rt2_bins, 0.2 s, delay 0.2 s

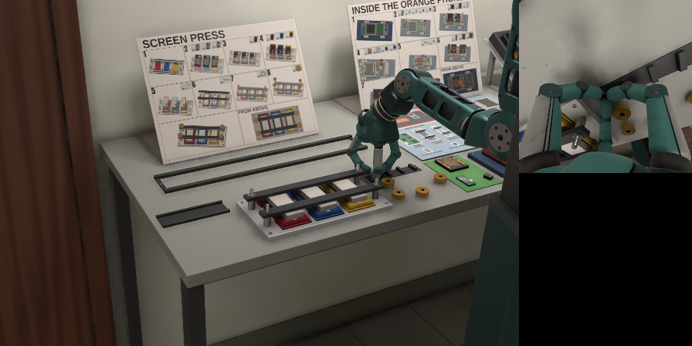R 369 148 866, 0 0 -100, -69 -72 0, 10, tips 0 -15 136, 10 6 135, -11 7 135. Base. Camera -949 647 1596, 87 -16 -46, -17 -98 1

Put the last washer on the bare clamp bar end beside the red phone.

0 121 139 151 128 128 139 255 128 128 128 128 128 128 128 128 128 128 128 128
